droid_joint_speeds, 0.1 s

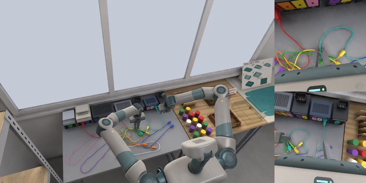R joints 114 29 -115 112 -97 67 -96, 641 -118 151, 36 0 -93, -1 -100 0, 25. L joints 95 25 -110 91 -85 72 -114, 639 109 18, -1 0 -100, 1 -100 0, 16. Torso joints 636. Base. Camera -186 419 1348, 67 -24 -71, -31 -95 3

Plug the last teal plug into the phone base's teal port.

[0.00, 0.00, 0.00, 0.00, 0.00, 0.00, 0.00, 0.81, 0.00, 0.01, -0.01, 0.04, -0.04, -0.03, 0.04, 0.88, 0.000, 0.000, 0.000, 0.00]
